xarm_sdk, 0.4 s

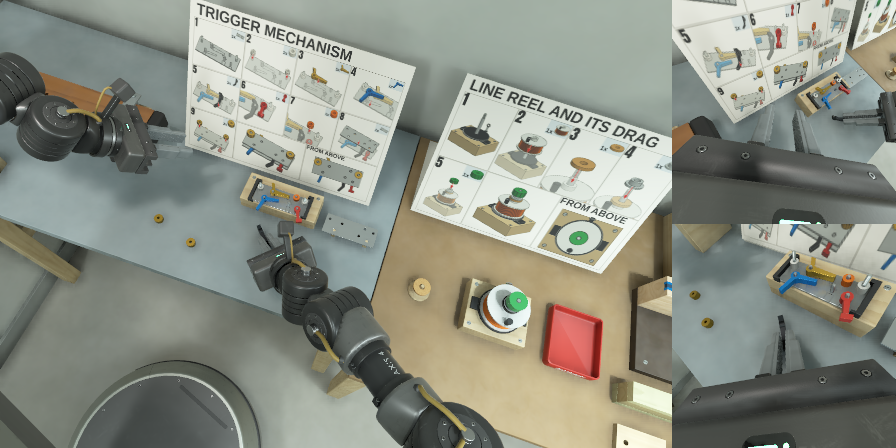R 527 15 23, 32 70 -64, 91 -41 0, 7. L 537 221 147, 69 -32 -64, -42 -91 0, 26. Base. Camera 309 -231 843, 37 18 -91, 61 -79 9
right.set_servo_cartesian([526.8, 15.4, 22.9, -179.8, -50.0, 65.4])
right.set_gripper_position(51)
left.set_servo_cartesian([536.9, 221.1, 146.6, 179.7, -50.0, -24.7])
left.set_gripper_position(204)
base.move(0.0, 0.0, 0.0)

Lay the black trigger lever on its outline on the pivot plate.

right.set_servo_cartesian([525.1, 14.2, 19.4, -179.9, -50.0, 64.9])
right.set_gripper_position(182)
left.set_servo_cartesian([537.0, 221.3, 146.5, 179.7, -50.0, -24.7])
